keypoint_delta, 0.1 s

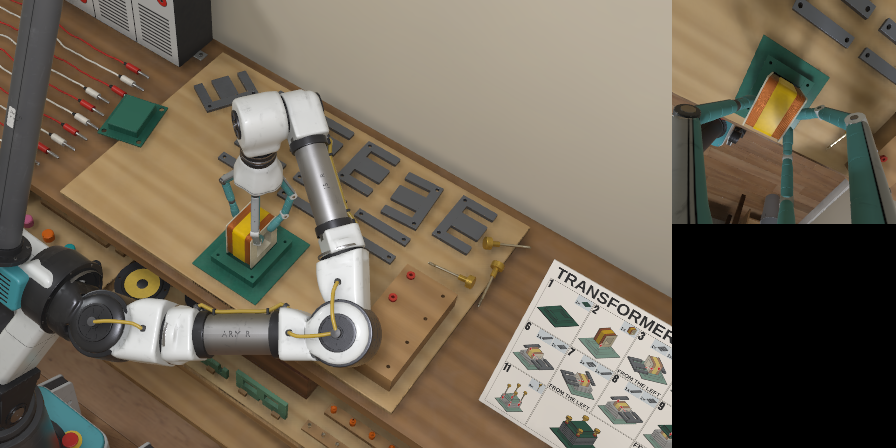R -50 1428 1040, 0 100 1, 82 0 -58, 47, tips 0 -49 199, 14 15 196, -14 15 196. Base. Camera 2343, 5 80 59, 100 -6 0

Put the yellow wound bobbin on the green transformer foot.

R500503499511501493486501510t500543490i503471495m497471495 B500500500
